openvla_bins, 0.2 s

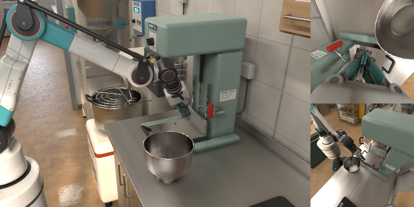R 130 44 1168, 36 65 67, -91 40 9, 0. Camera 769, -1 -91 -42

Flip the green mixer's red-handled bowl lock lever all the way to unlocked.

156 116 140 150 145 154 0
